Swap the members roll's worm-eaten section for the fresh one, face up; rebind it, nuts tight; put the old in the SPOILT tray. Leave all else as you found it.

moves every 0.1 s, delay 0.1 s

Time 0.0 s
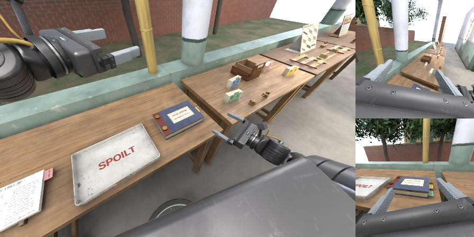C548 R547603337431507572570481569110e625611233 L461522335554507584582517446110e366540280 E481549

hold
E511499
E535496
E565492
E585490
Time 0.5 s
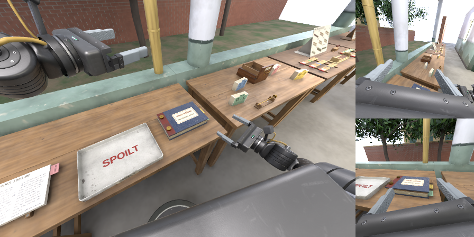C547 R560603330440507579577481560110e625612218 L474522339564507577575517436110e373540295 E488548

E583490
E560493
hold
hold
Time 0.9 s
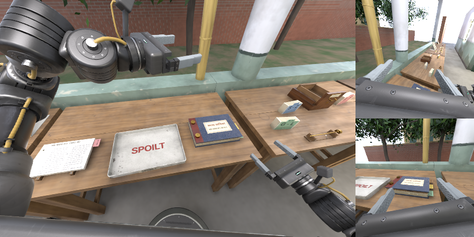C545 R586604307465507593591481536110e616612181 L506523340583507555554517417110e398541327 E505546

hold
hold
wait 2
R495499504499499501500 L497504501499496501487
R489499510498497503493 L492509504498491502460
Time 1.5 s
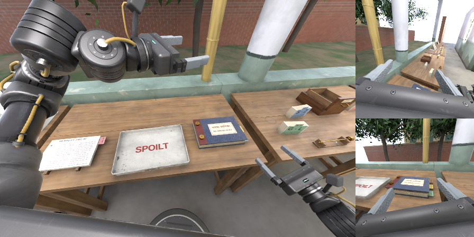C545 R587604306466507594592481534110e616613180 L508523340584507554553517417110e399540329 E506546

R479497519496494506500 L485517509495485503500e501455492
R471497527494492508486 L477527516492479504460e501435485
R463495534492491509500 L468537523490475503460e505424478
R457493538490490509491 L461545528488473502460e514426476
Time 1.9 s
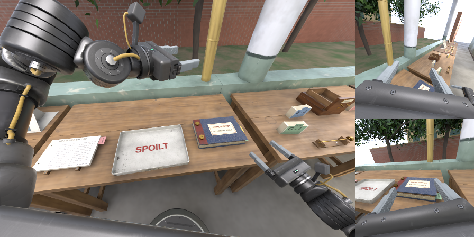C545 R578603314458509590590492543096e624616197 L501531345569515571570513429066e400518324 E506546

R454490540488489507500 L458551531486474502460e519438477
R455489539487490505487 L459555530485477501462e523453480
R461488537486494502500e511489593 L464556525485480501500e526466487
R466487535486497499481e503482592 L468554519487482501485e530475492
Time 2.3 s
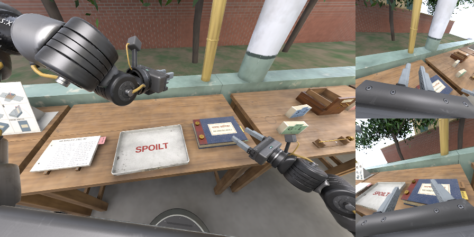C545 R559599330445518581583508555074e631615233 L485552356542531585589503455008e408499316 E506546

R473484534487501497500e498474593 L471551514488484502500e529488500
R481481534488505495500e496462591 L474550511489486502500e524502508
R488479533488509494474e492451587 L477548508489488502500e519513513
R494480529491511494500e487451575 L481541505491490502500
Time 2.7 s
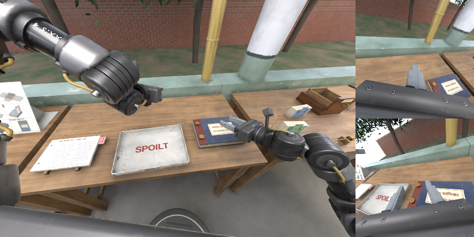C545 R549593344449535578586514550048e629602269 L474573362524545586597499474000e417499319 E506546

R499482523494513495500e485453561 L486531503493493502500
R501483518495514496500e487447553 L489525501495494502500
R502482516496514496480e493428546 L491522500495494501500
R503488513496514496500e500413536 L492518500496496501500
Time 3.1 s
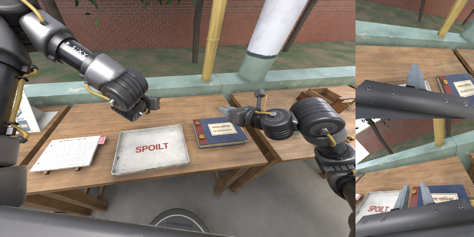C545 R549586353465545583594512533022e625580291 L468586363514553584599500484000e421504322 E506546

R505495509497514496500e498409528 L494513501497497501500
R505499505497513496500e488407524 L496509500
R505500504496513497500e475408520 L497508499499498500500
R507505501495514496492e459407519 L497506500499499500500
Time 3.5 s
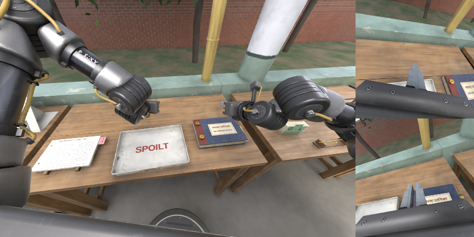C545 R550584357484549586599508514008e620543301 L466591364510556582599500488000e422506324 E506546

R508514496494515495500e443414518
R510519493494515495500e434428515
R509518492495512495500e445455512
R507515492495507496500e463475506
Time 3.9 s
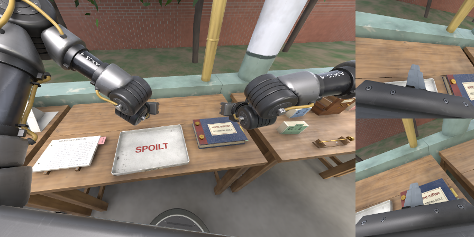C545 R554589356504555584600503494000e599516307 L466592364509557582599500489000e422507324 E506546

R504510495497503498500
hold
hold
R499500499
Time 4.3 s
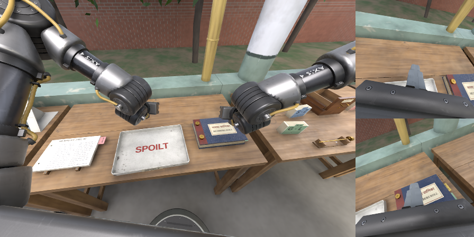C545 R555592354508557582599500490000e593513308 L466592364509557582599500489000e421507324 E506546

hold
L500500499
B499500499
B492500492
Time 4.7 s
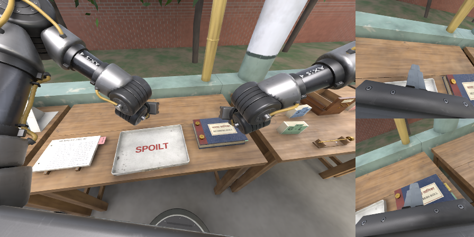C545 R555592354509557582599500490000e594513308 L466592364509557582599500489000e422507324 E506546

B481500479
R501499497 L501498497 B468501465
B457502453
R503497494 L503496495 B449503444
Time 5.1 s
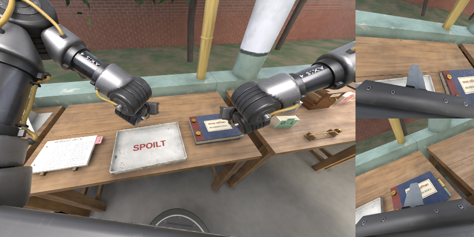C545 R555592354509557581599500490000e596513302 L466593363509557581599500489000e424507321 E506546

R502498496500501500500 L502498498 B442503438
B437504434
B434504431
L499499498500500500500 B435504431
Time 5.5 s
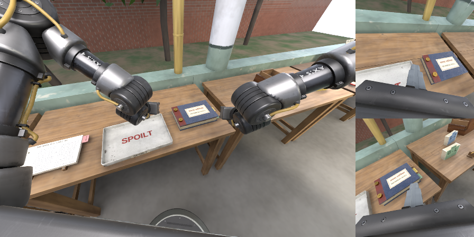C545 R556592354509558581599500489000e595513301 L466592364509557581599500489000e425507322 E506546

B439504435
B444503440
B450503448
L497501502 B459502457
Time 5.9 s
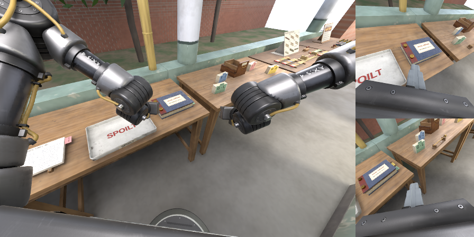C545 R555592354509557581599500489000e594513304 L466592364509557582599500489000e424507324 E506546

B470501469
R498501502 B482501482
R498502504 L498502503
B506500497
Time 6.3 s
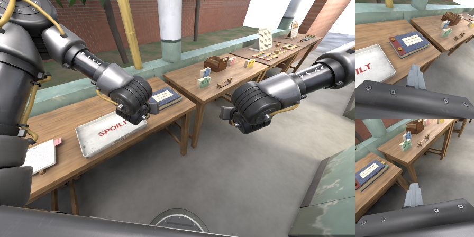C545 R555592354509557582599500489000e593513309 L466591364509557582599500489000e422507325 E506546

R499502504 B518500495
B530500491
B539500487
B548500484
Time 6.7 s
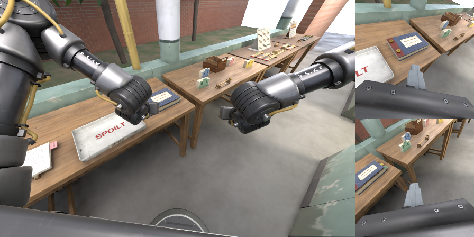C545 R555592354509557582599500489000e594513311 L466592364509557582599500489000e423507328 E506546

B555499483
B561499481
B564499482
B567499482
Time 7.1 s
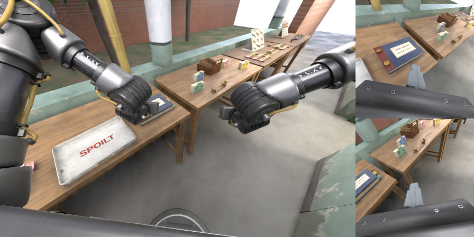C545 R555592354509557581599500489000e594513311 L466592364509557581599500489000e423507328 E506546

R500500500 L500500500 B567499481
B567499482
B563499483
R500500500500499500500 B556499485
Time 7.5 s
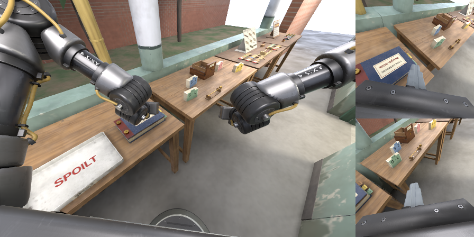C545 R555592354509557581599500489000e594513310 L466592364509557581599500489000e423507327 E506546

B550499487
B541500490
B531500492
B520500494
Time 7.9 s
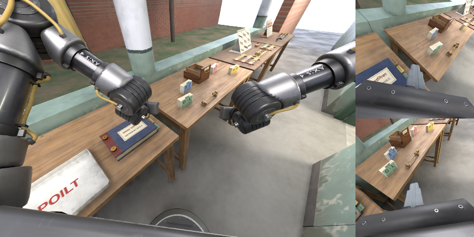C545 R555592354508558581599500490000e594513308 L466592363509558581599500489000e422507325 E506546

B509500497
B502500504
B501500515
B502500527
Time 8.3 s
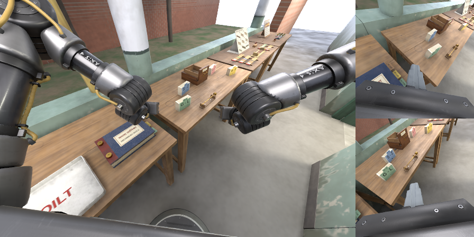C545 R555592354509557581599500490000e593513309 L466592364509557581599500489000e420507324 E506546

R498501502 B503500538
R497501503 L497502502 B504500547
L498500500500499500500 B505500556
B505500564
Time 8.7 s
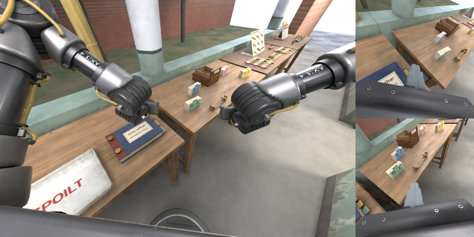C545 R555592354509557581599500490000e591513310 L465592363509557581599500489000e419507322 E506546

R499499499 L499499499 B505500570
B506500575
B507500578
B507500579
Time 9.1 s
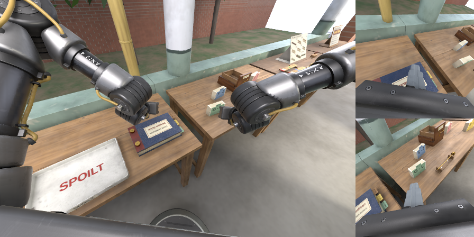C545 R555592354509557581599500490000e590513311 L465592364508557582599500490000e419507322 E506546

R499500500 L499500499 B507500579
B506501576
L500499499 B506500573
B506500568
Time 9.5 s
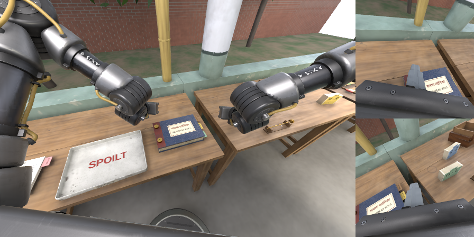C545 R555592354509557581599500490000e591513311 L465592363508557581599500490000e419507322 E506546

B505500560
B504500554
R502499499 L501500499 B504500544
B503500533
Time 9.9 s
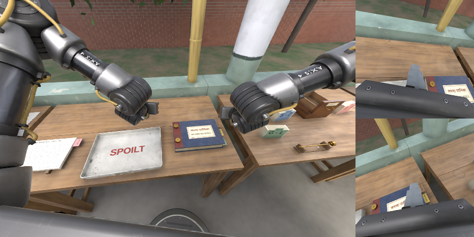C545 R555592354509557581599500490000e592513309 L465592363508557581599500490000e421507323 E506546

L502500500 B502500522
B501500511
R502500499 L503499500
hold
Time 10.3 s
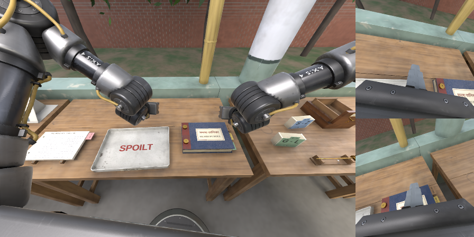C545 R555592354509557581599500490000e594513308 L466592364508557581599500490000e423507324 E506546

R501500499
hold
L499500500
hold
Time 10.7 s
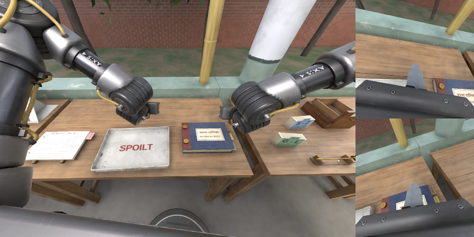C545 R555592354509557581599500490000e594513308 L466592364508557582599500490000e423507324 E506546

hold
hold
R500503500 L500503500
R500509500e500509500 L500509500e500509500
R500517500e500518500 L500518500e500518500
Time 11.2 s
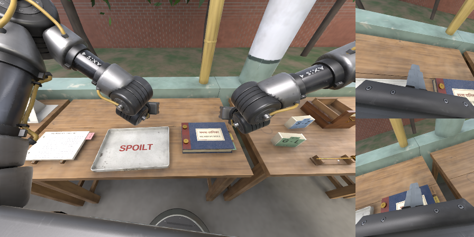C545 R555593354509557581599500490000e594514308 L466593364508557582599500490000e423508324 E506546

R500525500e500524501 L500525500e501524501
R500526500e499525502 L500526500e502525502
R500525500e499524502 L500524500e502524501
R500522500e500522500 L500521500e500522500
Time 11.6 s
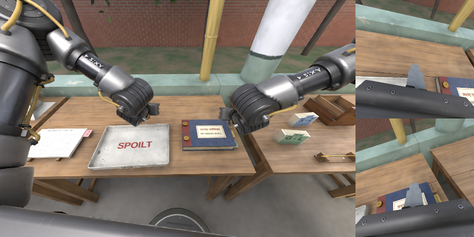C545 R555594354509557581599500490000e593516308 L466594364508557581599500490000e423509325 E506546

R500520500e500521500 L500520500e499521499
R500520500e500521500 L500521500e500521500
R500521499e500521500 L500521499e500521500
R500518500e501518498 L500517500e499518498
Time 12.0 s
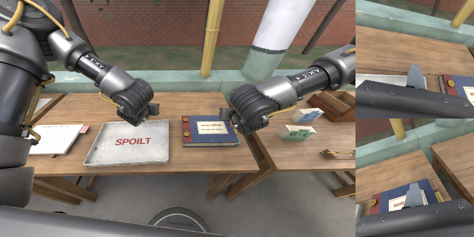C545 R555594354509557581599500490000e594516309 L466594364508557582599500490000e424509325 E506546

R500511500e501512497 L500511500e497512497
Re501505498 Le498505497
hold
hold
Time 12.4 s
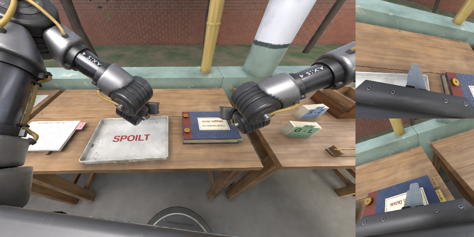C545 R555592354509557581599500490000e594513308 L466592364508557582599500490000e423506324 E506546

hold
hold
R506500502500499500500e510498495 L504500500498503504500
R513501504500497500500e525499488 L508501499496508509510
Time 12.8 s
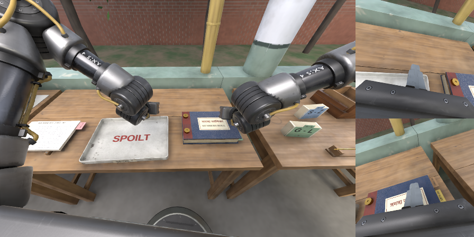C545 R555592354509557581599500490000e595513307 L466592364508558581599501490000e422506324 E506546

R523502507500495500500 L515502499493514517508
R532504510499494500500 L521503500490520524513
R537504512500493501500 L528503500487527530500
R536503512500493501500 L532504500485533532514
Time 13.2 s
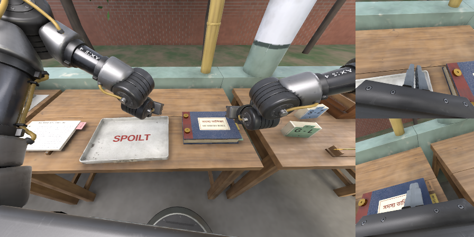C545 R565593358504558581600499496000e620522296 L472593364508568573591524467006e422506324 E506546

R527501509501495500500 L532504499484537532500
R516500506501497500500 L531503499484539530507e522495499
L531503499483541526500e527495499
R502500501 L531503499483543524507e530497499
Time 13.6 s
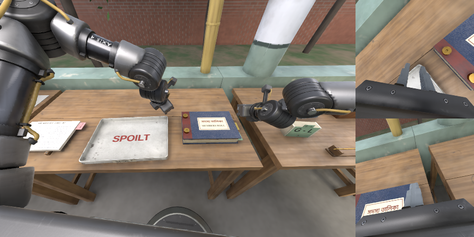C545 R575594361499557582600499502000e633530286 L485594363506586551546543423027e430505323 E506546

L532503498483544521500e533499499
L531503498483545518507
L531503498482546515500
L527505498482546512504
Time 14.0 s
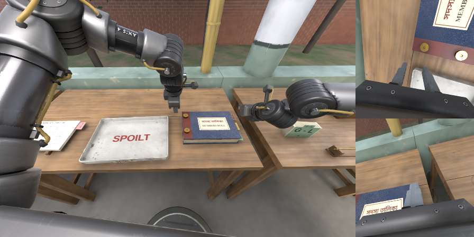C545 R575594361498557582600500502000e633530286 L498596363504597525480526405041e445505323 E506546

L522506498485541508500
L517507498487534505500
L509507498491523503500
L504507499495514501500
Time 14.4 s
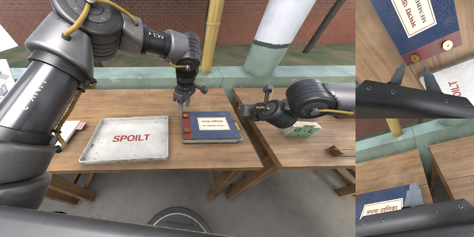C545 R575594361498557582600500502000e633530286 L507598362500600503432503427045e459509321 E506546

L500505499498506500500
L499502500499502500500
hold
hold
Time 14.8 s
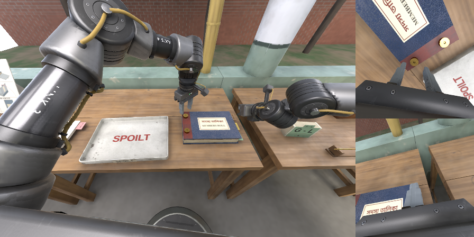C545 R575594361498557582600500502000e633530286 L507600362500600500426500433045e460510321 E506546

hold
L501506500500506500497
L501514500500512500492
L501521500500516500500
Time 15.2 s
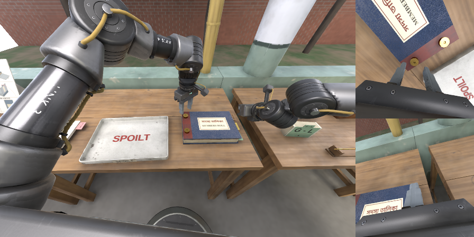C545 R575594361498557582600500502000e633530286 L507601362500600500423500437045e461511322 E506546

L501523500500515500492
L501519500500509500500
L500512500500503500465
L500505500
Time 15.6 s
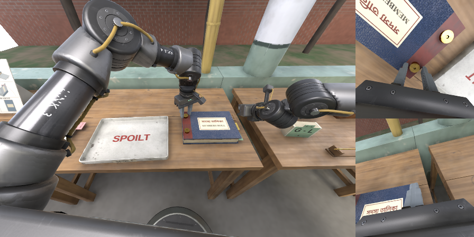C545 R575594361498557582600500502000e633530286 L508610362500600500413500450028e462515323 E506546

L500503500
hold
L500503500500499500500
L500503500500493500500
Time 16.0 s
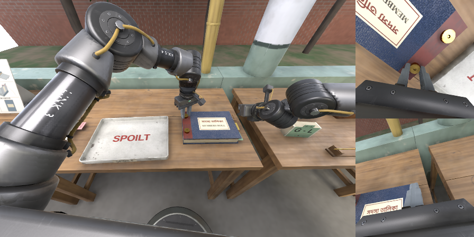C545 R575594361498557582600500502000e633530286 L508610362500600500413500450025e462515323 E506546

L500503500500483500500
L500503500500465500500
L500503500500449500500
L500503500500440500500
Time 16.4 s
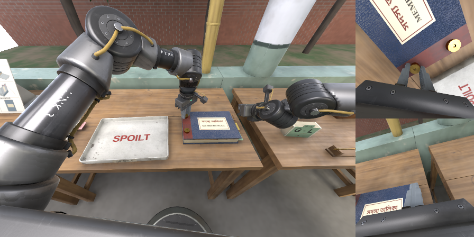C545 R575594361498557582600500502000e633530286 L508610362500600500442500418025e461517325 E506546

L500503500500438500500
L500503500500437500500
L500503501500437500500
L500503501500437500500e496513505
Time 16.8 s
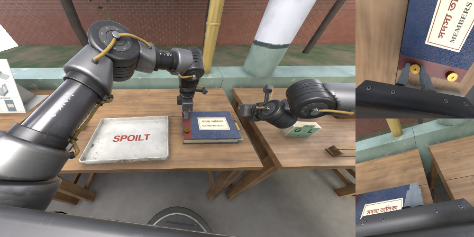C545 R575594361498557582600500502000e633530286 L508610362500600500525500403025e459523327 E506546

L500503501501438500500e498505502
L500503501501438500500e498502501
L500503501501438500500e499502501
L500503501500437500500e500502501
